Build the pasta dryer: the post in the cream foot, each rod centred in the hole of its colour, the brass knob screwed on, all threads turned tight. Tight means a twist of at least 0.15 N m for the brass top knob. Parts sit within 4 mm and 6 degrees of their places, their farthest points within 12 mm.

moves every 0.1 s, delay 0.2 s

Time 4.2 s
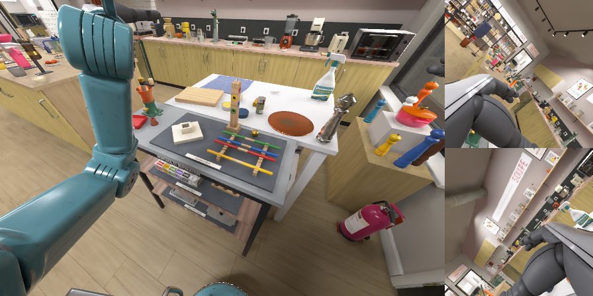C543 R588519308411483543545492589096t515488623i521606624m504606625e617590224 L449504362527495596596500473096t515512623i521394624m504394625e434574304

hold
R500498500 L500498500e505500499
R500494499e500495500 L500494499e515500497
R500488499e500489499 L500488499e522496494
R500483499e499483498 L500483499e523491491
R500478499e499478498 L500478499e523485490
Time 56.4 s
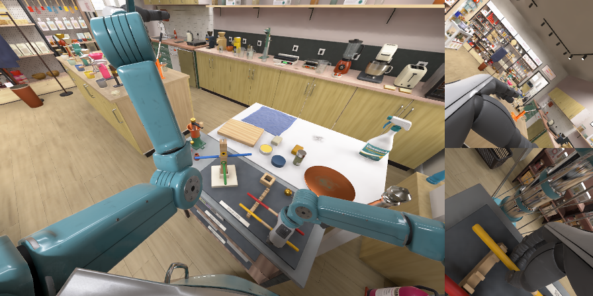C543 R551658298510592538438536430010t515534624i524559626m506559625e613577264 L451504375527495596596500473096t515512623i521394624m504394625e474576298

Rt500503499i499498499m500499499
Rt501509497i499497498m500497498
R500498500t502515495i498495497m499496497
R500490500t502515495m499494497
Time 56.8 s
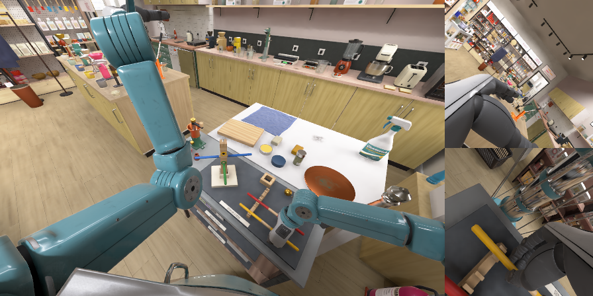C543 R551658298510592538438536430008t515534625i524556626m507557626e613577264 L451504375527495596596500473096t515512623i521394624m504394625e474576298

R498479501500501500500i498494498
R491469503500505500500m500493497
R482463506500510500500
R473460509501514501500t501513496i499493498
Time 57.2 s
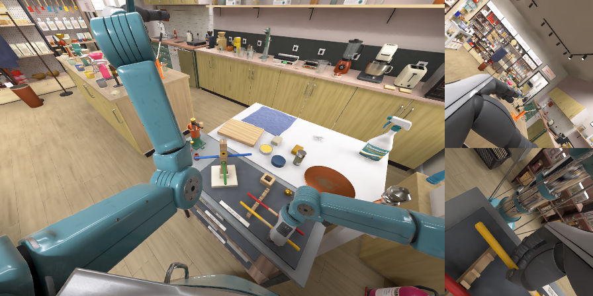C543 R549650298511592538436536432006t515536624i523557625m506557625e614574265 L451504375527495596596500473096t515512623i521394624m504394625e474576298

R468459509501517501500
R465459510501518501500
R463460511501519500500
R460463512501520500500e472494529
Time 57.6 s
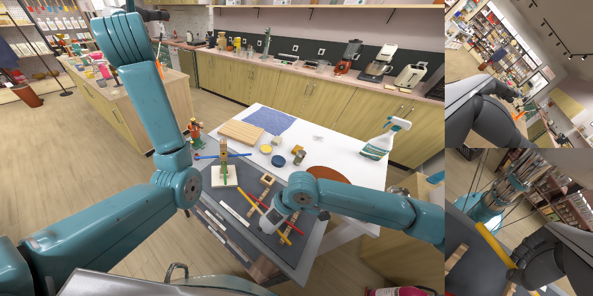C543 R537633302519592536422536448006t515536624i524557625m507557625e610572272 L451504375527495596596500473096t515512623i521394624m504394625e474576298

R457468513501520501500e467494530
R454476515501520501500
R452483515501520501500
R453488515501518501500
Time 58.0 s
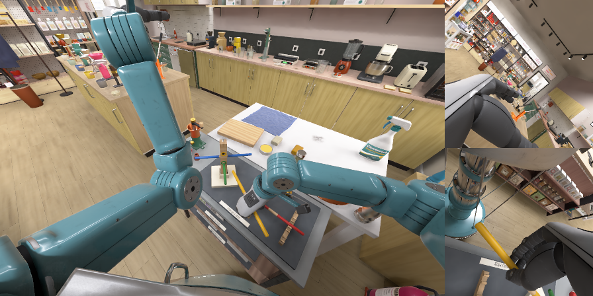C543 R520620307528591530411536473006t515536624i524556625m507557625e596570284 L451504375527495596596500473096t515512623i521394624m504394625e474576298

R459492515502515501500
R474495516501509501500
R488498515501504500500
R497500509
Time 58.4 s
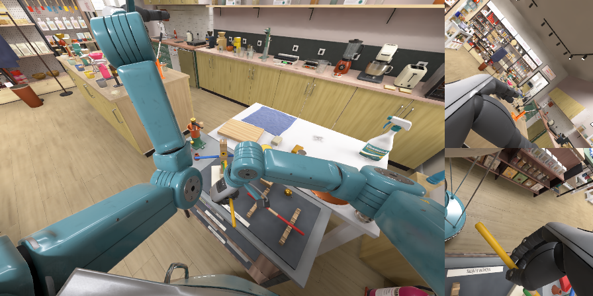C543 R505616312533591525407536492006t515536624i524557625m507557625e582571291 L451504375527495596596500473096t515512623i521394624m504394625e474575298

hold
R500500500500500501500
hold
hold
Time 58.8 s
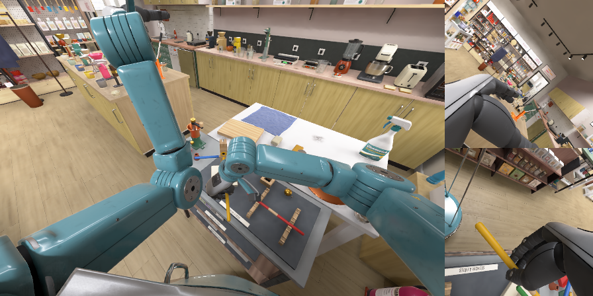C543 R503616316533591525407536494006t515536624i524556625m507557625e578570292 L451504375527495596596500473096t515512623i521394624m504394625e474575298

R500501506
R500501511
R500500512501499500500
R500500509
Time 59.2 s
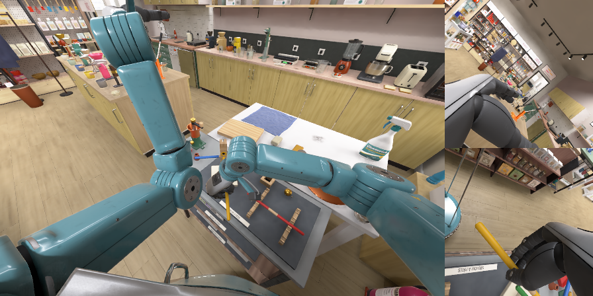C543 R503616318533591525407535494006t515536624i524556625m507557625e578570292 L451504375527495596596500473096t515512623i521394624m504394625e474575298

R499500507
R499500507
R500500508
R500500509
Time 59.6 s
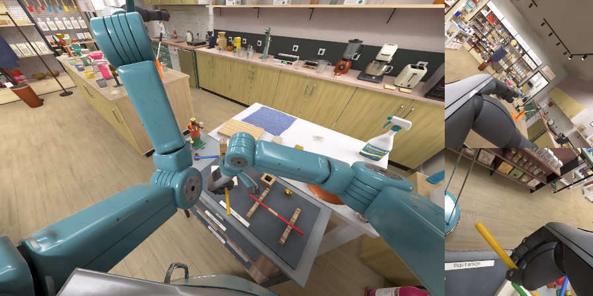C543 R503616321533591526407535493006t515536624i524557625m507557625e577569293 L451504375527495596596500473096t515512623i521394624m504394625e474575298

hold
R500500502
hold
hold
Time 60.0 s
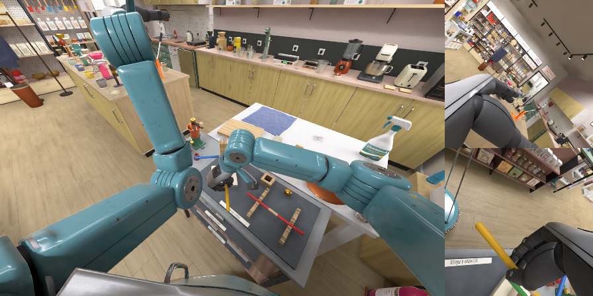C543 R503616323533591526407535494006t515536624i524557625m507557625e576569293 L451504375527495596596500473096t515512623i521394624m504394625e474575298

R500500508
R499499517
R498499527499500500500
R498500533
R498500540499500500500
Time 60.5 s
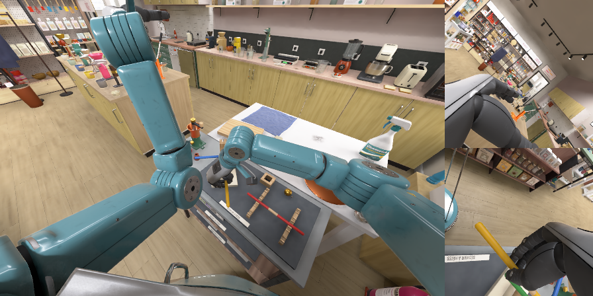C543 R502616328533591526407535493006t515536624i524557625m507557625e575568293 L451504375527495596596500473096t515512623i521394624m504394625e474575298

R498499545499500500500
R497499546499500500500
R497500542499500500500e466482507
R498500532e471481505
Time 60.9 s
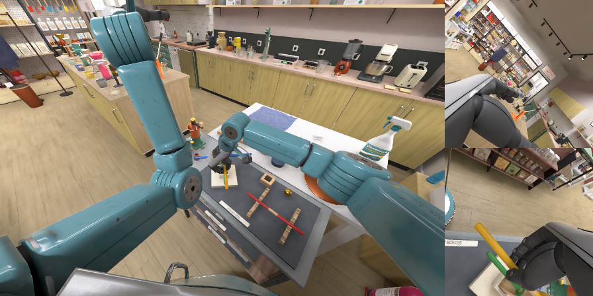C543 R501616347533592523407535493006t515536624i524557626m507557625e563564297 L451504375527495596596500473096t515512623i521394624m504394625e474575298

R499499522e478484504
R500500511
hold
hold
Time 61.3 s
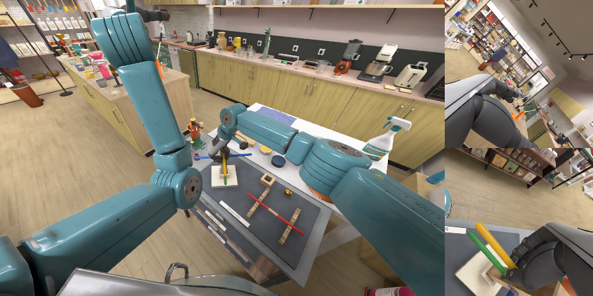C543 R501616357533592523407535492006t515536624i524557626m507557625e553558298 L451504375527495596596500473096t515512623i521394624m504394625e474576298

hold
R500500500500501500500t500507498i500497499m500497499
Rt501500500i500501500m500499500
Rt500499500m500501500e500494502
Rt500498500i500502500m500502500
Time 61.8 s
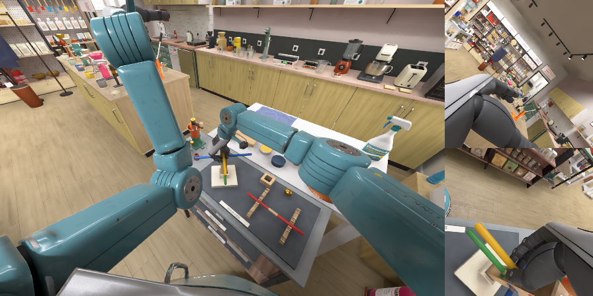C543 R501616357533592523407535493007t515536624i524557626m507557625e553558298 L451504375527495596596500473096t515512623i521394624m504394625e474576298

Rt500498500i500502500m500503500
R500498500t500498500i500503500m500503500
R497490498t500494500i500508500m500507500
R495481495500501500500t500499500i500502500m500502500
